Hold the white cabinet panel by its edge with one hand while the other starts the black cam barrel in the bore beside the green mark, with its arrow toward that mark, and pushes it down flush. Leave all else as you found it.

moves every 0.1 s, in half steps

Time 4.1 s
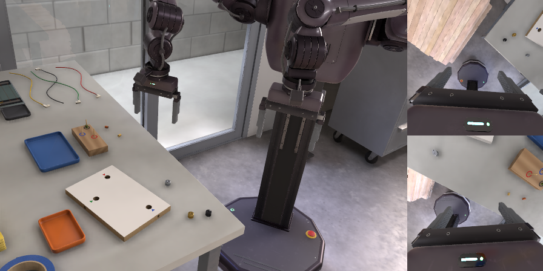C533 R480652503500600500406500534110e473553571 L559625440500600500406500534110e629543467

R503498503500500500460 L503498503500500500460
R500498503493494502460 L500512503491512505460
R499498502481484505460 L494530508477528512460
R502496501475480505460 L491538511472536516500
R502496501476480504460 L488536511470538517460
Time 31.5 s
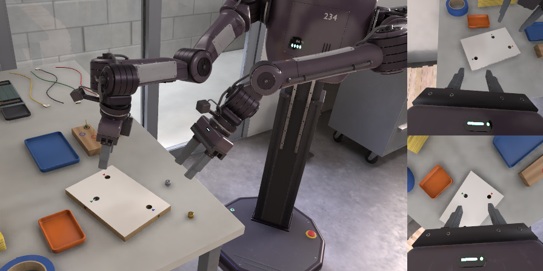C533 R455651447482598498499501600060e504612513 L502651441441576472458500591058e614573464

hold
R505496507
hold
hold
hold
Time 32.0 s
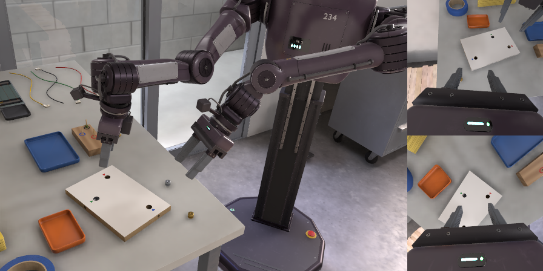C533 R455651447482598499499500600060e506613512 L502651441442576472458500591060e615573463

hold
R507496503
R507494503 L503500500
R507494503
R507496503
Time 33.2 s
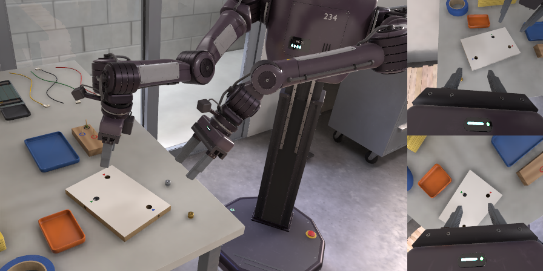C533 R455651447482598499499500600060e506613512 L502651441442576472458500591060e615573463

done
